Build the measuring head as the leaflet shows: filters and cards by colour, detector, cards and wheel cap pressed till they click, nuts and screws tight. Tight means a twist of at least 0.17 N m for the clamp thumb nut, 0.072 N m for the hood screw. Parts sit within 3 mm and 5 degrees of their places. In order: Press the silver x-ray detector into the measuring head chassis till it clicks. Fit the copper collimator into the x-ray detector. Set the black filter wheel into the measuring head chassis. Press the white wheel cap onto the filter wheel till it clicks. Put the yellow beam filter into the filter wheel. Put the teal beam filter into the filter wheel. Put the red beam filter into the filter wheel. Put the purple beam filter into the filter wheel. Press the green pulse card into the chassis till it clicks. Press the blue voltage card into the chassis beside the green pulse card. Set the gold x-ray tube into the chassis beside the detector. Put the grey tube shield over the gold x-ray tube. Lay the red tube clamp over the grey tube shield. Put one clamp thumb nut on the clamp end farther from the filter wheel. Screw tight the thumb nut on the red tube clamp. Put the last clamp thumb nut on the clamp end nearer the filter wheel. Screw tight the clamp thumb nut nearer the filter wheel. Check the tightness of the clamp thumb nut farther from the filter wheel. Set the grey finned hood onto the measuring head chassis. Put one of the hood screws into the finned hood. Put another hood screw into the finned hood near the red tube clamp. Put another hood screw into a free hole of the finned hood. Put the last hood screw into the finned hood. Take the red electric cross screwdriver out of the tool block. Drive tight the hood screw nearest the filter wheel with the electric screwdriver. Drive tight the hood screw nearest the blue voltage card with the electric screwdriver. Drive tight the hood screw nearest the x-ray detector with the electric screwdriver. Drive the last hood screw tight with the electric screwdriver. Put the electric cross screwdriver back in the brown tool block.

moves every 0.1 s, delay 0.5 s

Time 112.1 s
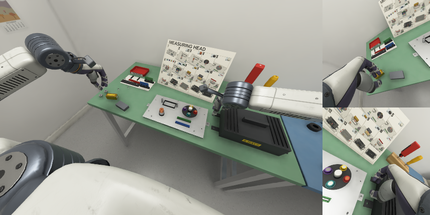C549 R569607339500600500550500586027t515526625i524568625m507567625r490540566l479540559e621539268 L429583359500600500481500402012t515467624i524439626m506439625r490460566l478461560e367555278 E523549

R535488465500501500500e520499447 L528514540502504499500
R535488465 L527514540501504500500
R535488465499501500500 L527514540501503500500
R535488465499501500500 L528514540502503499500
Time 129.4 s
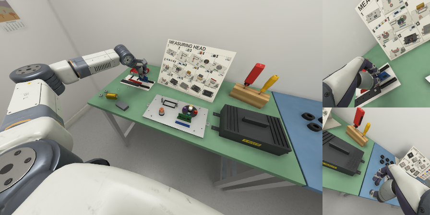C549 R639582270500600500557500582027t515526625i524568625m507568625r490540566l479540559e626565172 L469605413503600506460507408000t515458624i524447625m506447625r491460558l479460553e399556329 E523549

L510479486e497492498
L518482474r500499499e496490496
L525489464
L530497458500500500500
L533501456
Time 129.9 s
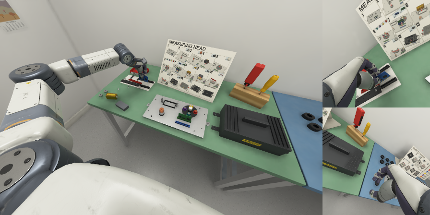C549 R639582270500600500557500582027t515526625i524568625m507568625r490540566l479540559e626565172 L469602412503600506460507409000t515458624i524447625m506447625r490459557l479459552e399555329 E523549

L533502455
L532502455499500499500
L532502455e511498508
L532502456e518497512
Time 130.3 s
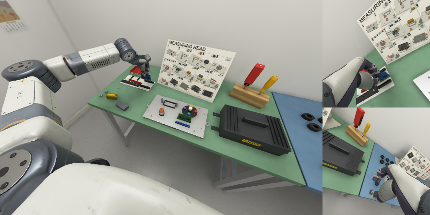C549 R639583270500600500557500582027t515526625i524568625m507568625r490540566l479540559e626565172 L478597400503600507460507408000t515458624i524447625m506447625r490458556l478458551e398553328 E523549

L532502456e522499514
L533502456e526500516
L532502456e531500517
L532502455e535499517
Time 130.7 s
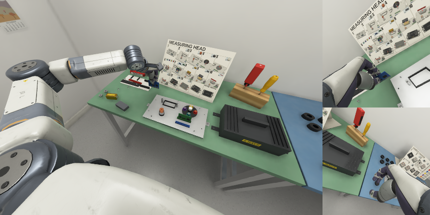C549 R639583270500600500557500582027t515526625i524568625m507568625r490540566l479540559e626565172 L492597381504600507461507408000t515458624i524447625m506447625r490458556l478458551e401553330 E523549

L532502455e540497517
L533501455
L532502457499500500500
L528509461
